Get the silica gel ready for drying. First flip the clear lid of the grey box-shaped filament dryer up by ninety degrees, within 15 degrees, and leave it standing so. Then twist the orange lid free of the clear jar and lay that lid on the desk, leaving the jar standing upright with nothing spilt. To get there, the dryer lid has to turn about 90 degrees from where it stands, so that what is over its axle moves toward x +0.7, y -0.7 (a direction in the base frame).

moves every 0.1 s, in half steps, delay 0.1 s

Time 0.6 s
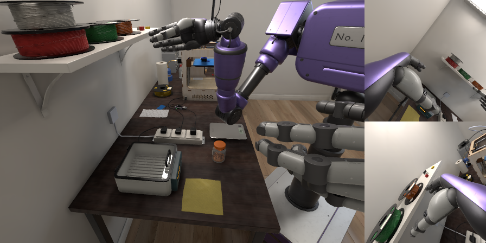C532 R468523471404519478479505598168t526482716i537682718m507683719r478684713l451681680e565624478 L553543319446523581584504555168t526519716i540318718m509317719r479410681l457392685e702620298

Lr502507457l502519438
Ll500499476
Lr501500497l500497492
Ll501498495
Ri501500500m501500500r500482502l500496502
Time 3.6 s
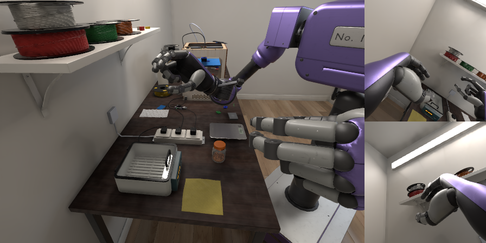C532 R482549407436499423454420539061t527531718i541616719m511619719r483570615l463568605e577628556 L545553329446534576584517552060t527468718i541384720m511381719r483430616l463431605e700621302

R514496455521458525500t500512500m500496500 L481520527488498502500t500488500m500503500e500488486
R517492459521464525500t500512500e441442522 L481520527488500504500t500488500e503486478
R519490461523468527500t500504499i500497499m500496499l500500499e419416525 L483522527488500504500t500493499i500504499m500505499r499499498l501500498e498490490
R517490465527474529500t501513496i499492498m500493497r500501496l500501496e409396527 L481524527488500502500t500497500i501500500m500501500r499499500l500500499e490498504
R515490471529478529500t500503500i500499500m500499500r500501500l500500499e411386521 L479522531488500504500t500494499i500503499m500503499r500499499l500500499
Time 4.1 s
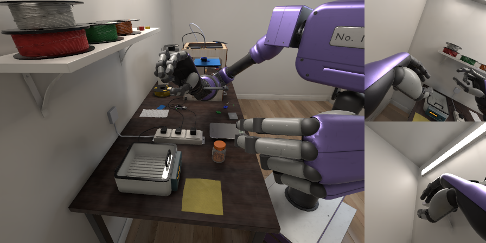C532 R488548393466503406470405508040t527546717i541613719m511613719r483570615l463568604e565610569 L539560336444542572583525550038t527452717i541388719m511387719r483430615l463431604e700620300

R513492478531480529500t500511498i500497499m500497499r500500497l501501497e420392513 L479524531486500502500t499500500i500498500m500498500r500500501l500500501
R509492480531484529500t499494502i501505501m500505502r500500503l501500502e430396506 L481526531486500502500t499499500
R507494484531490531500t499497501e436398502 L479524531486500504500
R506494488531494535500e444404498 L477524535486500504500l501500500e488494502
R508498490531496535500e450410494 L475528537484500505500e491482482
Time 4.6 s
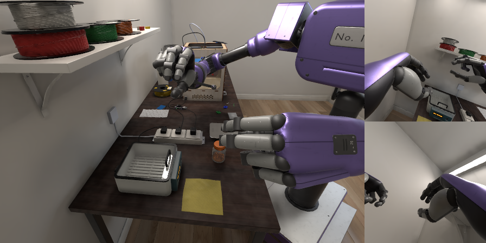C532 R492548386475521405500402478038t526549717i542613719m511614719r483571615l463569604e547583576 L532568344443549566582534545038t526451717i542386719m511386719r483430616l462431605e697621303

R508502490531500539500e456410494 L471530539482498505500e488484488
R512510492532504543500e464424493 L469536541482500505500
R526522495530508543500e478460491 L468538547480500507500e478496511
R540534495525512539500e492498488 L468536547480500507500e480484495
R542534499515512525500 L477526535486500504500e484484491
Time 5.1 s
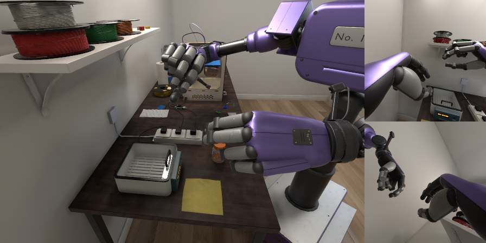C532 R494554383460535415534420451039t526549718i542614719m511614719r483571616l463569604e541565579 L523578354441558557581546537038t526450717i542386719m511386719r483430616l463431605e694618302

R536528505504508510500 L489514520492498502500e486490499
R530528507498504502500 L493512516494498502500e488496504
R528522507496504500500 L493510516494500502500e488498506
R526524507498506500500 L491512514494500502500
R530522505500506502500 L491510514494500502500
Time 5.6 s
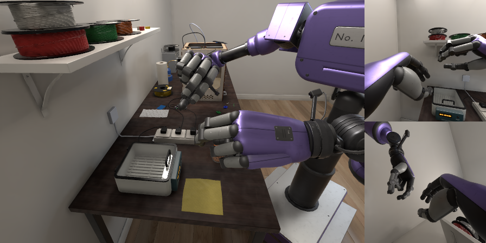C532 R502562384450535420536425445039t526549718i542614719m511614719r483571616l463569604e547579579 L518583359440561552580550533038t526450717i542386719m511386719r483430616l463431605e692617303

R528522507498508502500e519554479 L493510516494500502500
R525524515496510496500e533566481 L491512520492500502500
R521530523494512492500e549578484 L489516522490500502500
R517530529492514490500e557582484 L487514522490500502500
R515532529492516490500 L487516522492500502500
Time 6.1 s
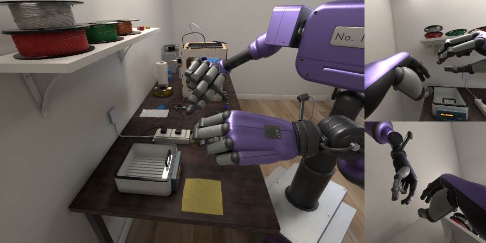C532 R507568387445534424530423444039t526549718i542614719m511614719r483571616l463569604e559597579 L515587363439563548579554530038t526450717i542386719m511386719r483430616l463431605e689618306

R515532527494516490500 L487516520492500502500
R511534536494518488500e571572481 L485518525490500504500
R502542552491524484500e586572487 L479524535484500505500
R494548564489528482500e600574484 L474534543482498505500
R487558573489532478500e607570482 L468540547480498507500
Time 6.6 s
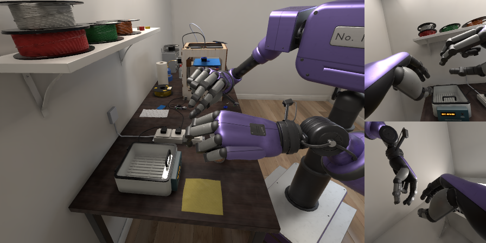C532 R509579400437536432509415447039t526549718i542614719m511614719r483571616l463569604e583617579 L509594370438567541578559522038t526450717i542386719m511386719r483430616l463431605e686618310

R479562579489534478500e607560482 L462546553476500507500
R477568583489536478500e613562470 L458550560474500507500
R473576585491538476500e620566452 L454554566472500509500
R475584579493538476500e620566432 L454558568470500509500
R477590573495538476500e613560418 L456556566472498509500e457486540
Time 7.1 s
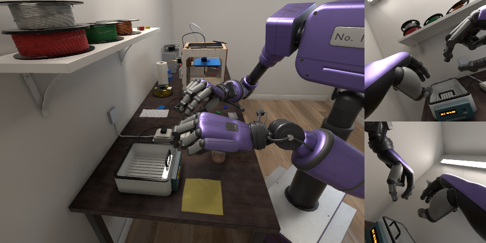C532 R502598423427545448475412459039t526549718i542614719m511614719r483571616l463569604e619632577 L497608384434571525574567506038t526450717i542386719m511386719r483430616l463431605e677620322

R480592559495536476500e599556406 L460550559474498509500e455470516
R485588541495532478500e579548401 L466540549478500507500e458464505
R493574520497526482500 L477530537484502505500e464466499
R498552504498518486500 L487520522490502504500e474474497
R500528498500510490500 L494510512496502502500e482480495
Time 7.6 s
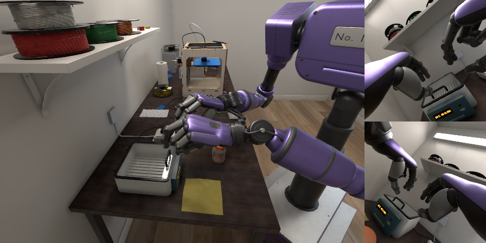C532 R497621436426557464450418474039t526549718i542614719m511614719r483571616l463569604e648644559 L487620396430571509571570492038t526450717i542386719m511386719r483430616l463431605e668615329

L500502506
hold
hold
hold
hold
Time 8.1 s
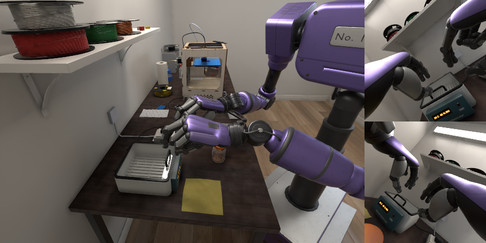C532 R497623436427559466446419475039t526549718i542614719m511614719r483571616l463569604e651645555 L486621397430571509570571491038t526450717i542386719m511386719r483430616l463431605e667614328

hold
R504498502 L502496502
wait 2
R502498502
hold
Rt500505500i500497500m500495500 Lt500496500i500503500m500503500
Ri500496500 L496500504498500494500t500495500i500509500m500504500e474466487
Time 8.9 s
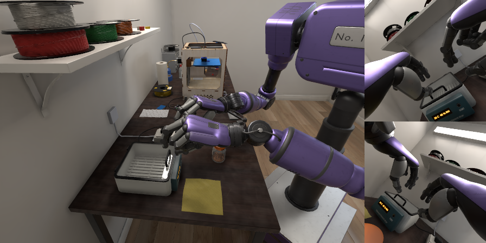C532 R497623436427559466446419475039t526549718i542614719m511614719r483571616l463569604e650645555 L486621397430571509570571491038t526450717i542386719m511386719r483430616l463431605e666613328

Rt500505500i500496500m500495500 L488506506497500484500i500505500m500504500e453436474
Rt500504500i500496500m500495500 L482510507497500476500t500496500i500504500m500504500e433406468
Rt500504500i500496500 L480514505495500470500t500496500i500502500m500504500e427392475
Rt499500500i500499500m500499500 L478516503495500468500m501504500e425384485
Rt501509498i499496499m500495498r500500497l500500498 L480520505495502468500t500496499m500502500r500500499l500500499e426378493
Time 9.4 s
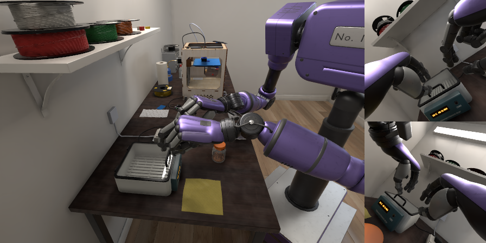C532 R497623436427559466446419475026t526556718i542609719m511607720r483571616l463569604e651645555 L483624398439579508578561490027t526445718i542393719m511391719r483430616l463431605e655598323

Rt500499500i499500500m500499500r500499500l500499500 L486524502497502474500t500501500r500499500l500501500e436390500
Rt501508498i499496499m500495498r500500498l500500498 L492526500497500480500t501495499i499502500m500502500r500500499l500500499e452408506
Rt501514496i499493498m500493497r500500495l501501496 L498522500498500486500t501487497i499506499m500506498r500499495l501499496e466440513
Rt501518495i499491498m500492497l502501495 L500514500500500490500t500501500i500500501m501500500r500500499l501500499
Rt499493502i501504501m500504502r500500503l501500502 L500508500t499504502i501498501m500499501r500500502l501500501
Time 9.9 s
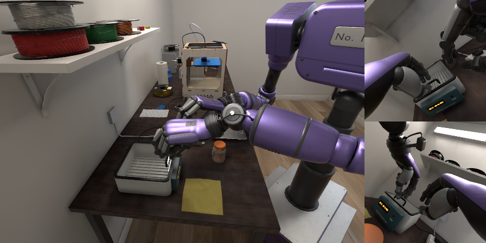C532 R497623436427559466446419475011t527565715i541603718m511601717r483571613l463569602e651645555 L480633399460592504591540489014t527437716i541397719m511396719r483429614l462431603e642574323

Ri501506502r500500504l500500503 L502502500t499508502
Rt499486504l500499503 Lt500503501i500499500
Rr500500502l500500502 Lt501500500
Lt500499500
hold
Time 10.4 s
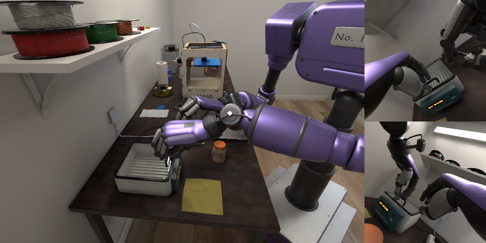C532 R497623436427559466446419475020t526559717i541606719m511605719r483570615l463568604e650645555 L480634398462592505592538489021t526442718i541395720m511395719r483429616l463431604e641573323

hold
L504500504
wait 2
L504500502
hold
Lt500494500i500506500m500505500
L502498500
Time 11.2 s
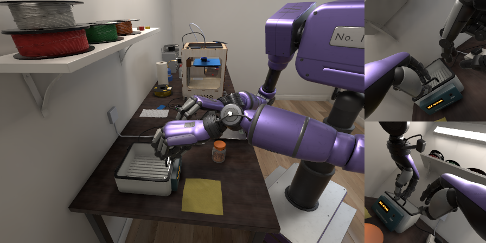C532 R497623436427559466446419475020t526559717i541606719m511605719r483570616l463569605e650645555 L480634399462592505592538489020t526441718i541395720m511395720r483429616l463431604e641573323

L500498500i500506500m500506500
Lt500495500i500506500m500506500
Lt500495500i500506500m500506500
Lt500499499i500502499m500501499
L504496504t501493497i499504498m500503497r500500498l500500498
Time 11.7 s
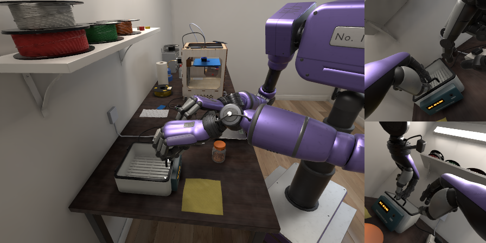C532 R497623436427559466446419475020t526559717i541606719m511605719r483570616l463569605e650645555 L479634398462592505592538489006t526435719i542403721m511402721r483429616l463431604e641573323

L502492504498500498500t501486495i498507497m499506496r500500495l500500496
R502498500 L500482504t502483495i498509497m499509496r500500495l501499495
R504500494 L498468504500500498500r500500495l502499496
R507504484 L494458504500500496500r500499495l501499496e478456513
R509510468e477514467 L488446504500500494500t502484495r500499495l501499496e468424513
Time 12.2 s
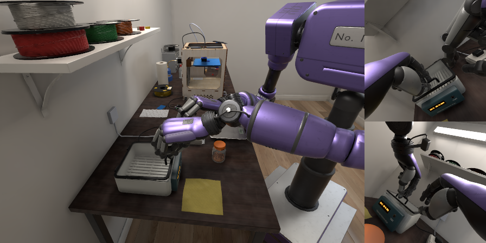C532 R498623435427559466446419475020t526559717i541606719m511605719r483570616l463569605e650645554 L479631399463593504592537489005t526434717i541403720m511403719r483430610l463430599e640571324

R508514456e461512471 L482438505498500494500r500499495l500499496e467420521
R504520446e445512474 L478434505498500494500r499499495l500499496e469434533
R494520444e441514466 L474438507500500494500
R478516453500498500500e439516462 L474444507500500496500i498509497r499499495l500499496
R469510465 L478456507498500498500
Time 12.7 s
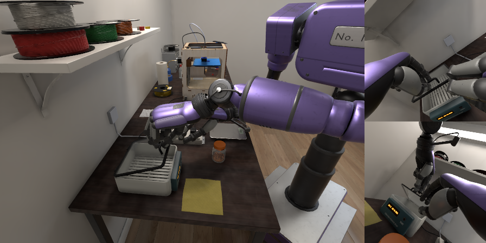C532 R497628421426559467447419476020t526559717i541605719m511605719r483570616l463569605e646648547 L473615399470595504595531488004t526433717i541403720m511403719r483429602l462429593e633552328

R467508477 L486470506498500500500r500498497l500499497
R473504485 L494480504
R484500493 L500490504500500502500r500497499l500499499
R492500498
hold
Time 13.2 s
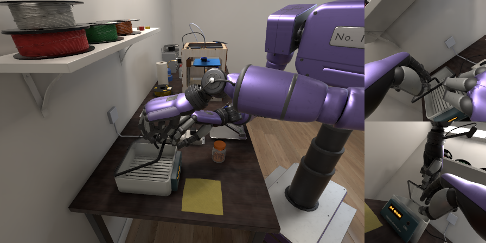C532 R490630415426559467447419475020t526559717i541605719m511605719r483570616l463569605e638650541 L469610400472596503595528488004t526433717i541403720m511402720r483426599l461427589e630546333

R500498502
hold
hold
L504496502t501490497i499506497m500506497
L502494502t500498499i500501499m500501499
L502492504t500501500i500499500m500499500
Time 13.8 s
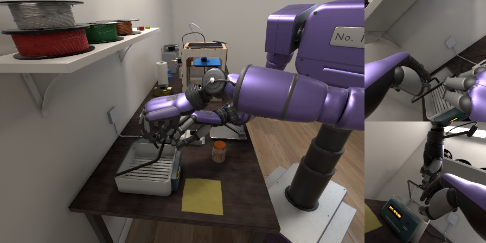C532 R489630415426559466447419475020t526559717i541605719m511605719r483570616l463569605e637650541 L469610400471596503595529488005t526433717i542402720m511402720r483425598l461427589e630547333

L502492504t500502500i500498500m500498500
L502492502t500503500i500496500m500496500
L500490502t501504500i500493500m500494500r500501502l500501502
L502482500t501514500i500486500m500487500r500501503l501503506
L506474500t501525500i500481500m500481500r500503511l501502505
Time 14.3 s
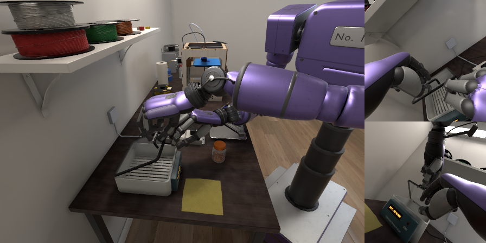C532 R489630416426559466447419475020t526559717i541605719m511605719r483570616l463569605e637650541 L468608400471596504595529488017t526439717i542396720m511396720r483426600l461427590e630546333

R498492502 L512462498t500532499i500479500m500476500r500501508l502503509
R494486502 L522452493t500518500i500483500r500501505l501501506e502478488
R486476504 L543446472t500506500r500500504l500500505e510450452
R478468505m501502500 L564448450500500498500t500498501l500500503e527452421
R470456505 L578458435r499500504l501500503e537472411
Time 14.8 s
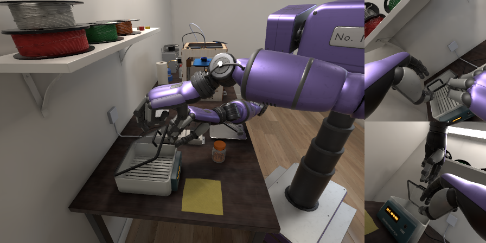C532 R487627416426558466447419476020t526559717i541605719m511604719r483570616l463569605e634650541 L475596396469595503594531488071t526468717i542371720m511370720r483428610l462430600e632538325

R462446505 L584474435502500492500t500499500r499500504
R456446508m500502501 L590500445500500486500r500501503l501501502e538514433
R454446508e404482501 L595518459499498480500r500501502e534520449
R452448508 L595538473499496476500r500501502l501501501
R448452510 L591550483497496474500
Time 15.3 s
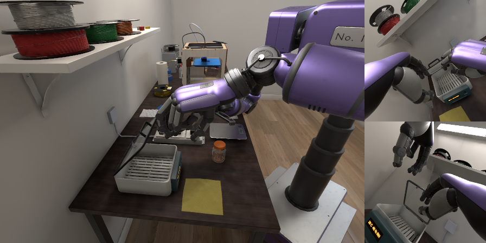C532 R476614417427559466446419475021t527559717i541605719m511606719r483570616l463569605e615647545 L498593382472596503595529491070t526466718i542370720m511370720r483429615l463432604e645536300

R444456510 L592556489497494474500
R442460510 L592556489497494474500e513506484
R440462510m499500500 L592556489497494474500
R438468512498500502500 L590554489497494474500
R436474512e436474490 L582550489497496476500
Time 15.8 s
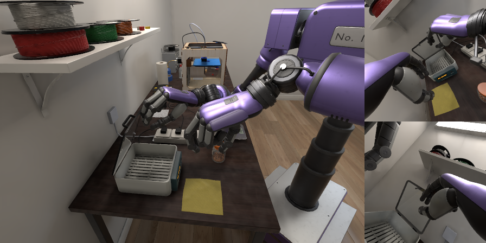C532 R459603419427559466446420475021t527559717i541605719m511606719r483570616l463569605e595640546 L524607378487599501599513498070t526467718i542370720m511370720r482430616l463432604e653540290

R436478512 L572544491497496480500
R440480510 L552532494497498484500
R446486510 L532520497498500486500
R454492510 L514508498498500490500
R464496509m501500500
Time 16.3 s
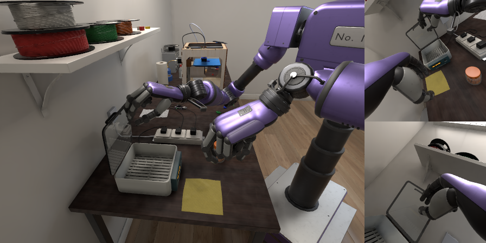C532 R442598421427559466446419475021t527559717i541605719m510605719r483570616l463569605e581633548 L538616376498600500600502501070t526467718i542370720m511370720r482430616l463432604e658542285

R478498505 L504500502
R490498502
R496498502
R500500502 L502498502
hold
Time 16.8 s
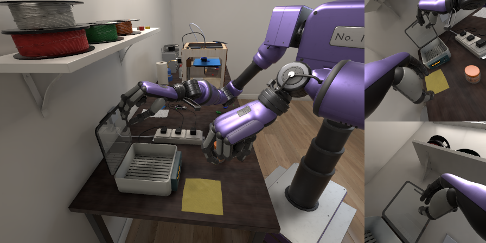C532 R437598422427559466447419475020t526559717i541605719m511605719r483570616l463569605e578631547 L539616376500600500600500501070t526467718i542370720m511370720r482430616l463432604e657542286

hold
hold
hold
R516498499t500491500i500509500m500509500 L502498502500504500500
R536498495t500482500i500517500m500517500 L502498502500510500500
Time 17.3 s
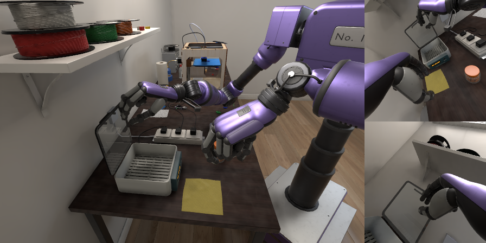C532 R438598422426558466447419476021t526559717i541606719m511606719r483570616l463569605e578632547 L538616376500600500600500500070t526467718i542370720m511370720r482430616l463432604e657542286

R564498488t500475500i500523500m500524500 L504498500500520500500e508502492
R586500485496502498500t500474500i500526500m500526500e537530473 L504498500500528500500
R594506491488506490500t500476500i500523500m500523500e557542458 L502498500502532500500
R590514499479510483500e572548443 L502496500502532502500
R576518505475510479500e574544437 L502496500502532502500
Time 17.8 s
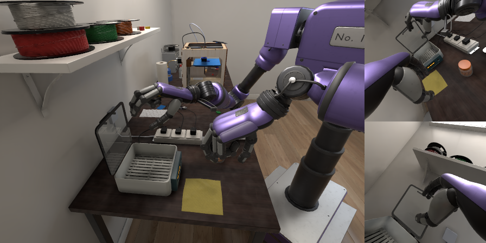C532 R457599420428559464443420483092t526523718i541641719m512641719r483570616l463569605e590639544 L539617376501600499597499476070t526467718i542370720m511370720r482430616l463432604e659540284

R564518510475510477500t500498500e568538436 L502496502502532502500
R556518512475512477500e562532436 L502498500502530502500
R552520512473512477500 L502498500502530502500
R550520512473512477500 L502498500502530502500
R549518516475512477500e541514463 L502496502502530502500
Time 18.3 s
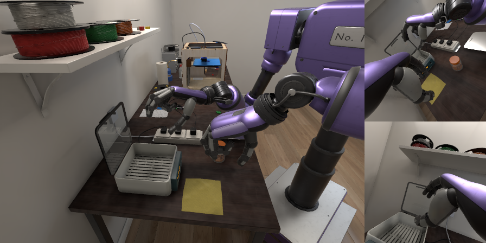C532 R474604422436562454427432510100t526519718i541644719m512645719r483570616l463569605e614649531 L539616376500600499585499447070t526467718i542370720m511370720r482430616l463432604e661541282

R549520516475510477500e514502498 L502498502502530500500
R551522518475508477500e503498518 L502498500502530500500
R551526520475508475500e505498520 L502498500502530500500
R555530522475506473500e503494532 L502498502502530500500
R559534526477500473500e517494535 L502500514500530500500
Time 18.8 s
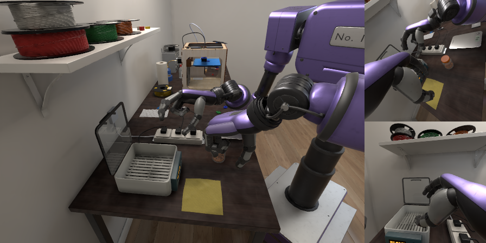C532 R488610426445561443417455532100t526519718i541645719m512645719r483570616l463569605e626651532 L539616376499600500565500424070t526467718i542370720m511370720r482430616l463432604e660545283

R561540532477496473500e533496537 L503504526500530500500
R565548538479490473500e542488557 L504506544498530498500
R568554544483482475500e547478576 L506512562498530498500
R568554552487478478500e536464605 L507512574498530500500
R568554554491476482500e521448631 L507512574498528502500
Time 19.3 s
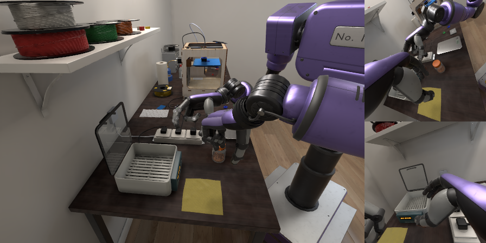C532 R506623434465559427406482530100t526519718i541645719m512645719r483570616l463569605e642648549 L539619386500600501538501408070t526467718i542370720m511370720r482430616l463432604e652549293

R572552549496476486500e517436629 L507510572498528502500e454510568
R578552543496478488500e520432615 L509512572500530500500e452492570
R583554535496482488500 L507512574500532500500e453490576
R585554525498484488500 L507512574500530500500
R581550513500486490500 L509512574500530502500
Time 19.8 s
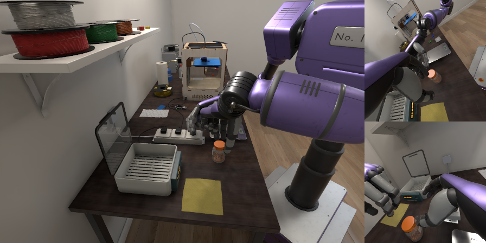C532 R526636444486557419401494513100t526519718i541645719m512645719r483570616l463569605e655628585 L540622404501600500511500401070t526467718i542370720m511370720r482430616l463432604e641548309

R570544505500490492500 L509514572500530502500
R552530502500492494500 L506512568498530502500
R532518501 L506508560498530502500
R516508501 L506504544500522500500
L505502526500512500500
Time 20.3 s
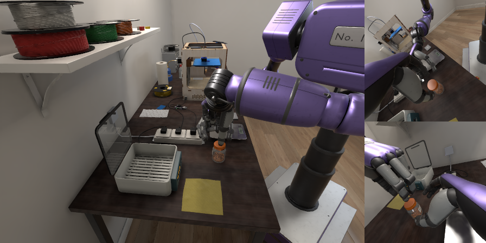C532 R542646445495557418400499505100t526519718i541645719m511645719r483570616l463569605e666619594 L542626424500600500478501402070t526467718i542370720m511370720r482430616l463432604e631550331

L502500510498504502500
hold
L502498500
hold
L502498500502500500500
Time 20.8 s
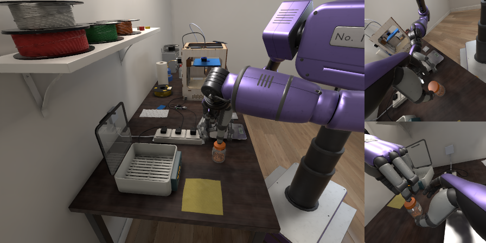C532 R543646445496557418400500504100t526519718i541645719m511645719r483570616l463569605e665618594 L542626426500600499475500403070t526467718i542370720m511370720r482430616l463432604e630550337

hold
R502504494t500506500i500495500m500495500 L504504502
R503514480 L504516500e497506516
R501526462i500495500m500495500 L502532500
R500536448500500500500t500499500i501500500m499500500 L500544500
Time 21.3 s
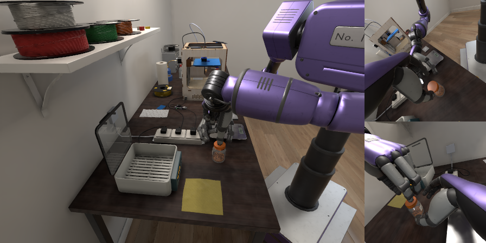C532 R543648442496558418400500504091t526524718i541640719m511641719r483570616l463569605e665620592 L542629426500600500474500403070t526467718i542370720m511370720r482430616l463432604e630551336

R500540442t500507499i500496500m499496499r500500498l501500498 L504550500
R500536450t500501500i500498500m500497500r499500500l501500500 L504544500
R503524462t500507500i499496500m500496500r500500499l500500499 L504530502
R503516478t501517499i499491500m500491499r500501495l500501496 L504518502
R502508490500500500500t500499500i500500501m500501500r500500501l500500501 L504508502
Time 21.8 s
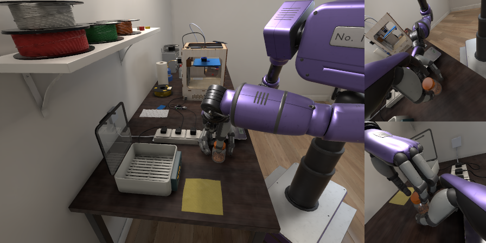C532 R542657429497557418400500504082t527529717i541636719m511636719r483570615l463569604e664631578 L542640426501600501475501403070t526467718i542370720m511370720r482430616l463432604e631557338

Rt500495500i501502500m500503500r500500502 L502502502
Rt499489501i501505500m500505501l500499502
Rt500496500l501500500
Rt500499500
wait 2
R502498500 L502496500
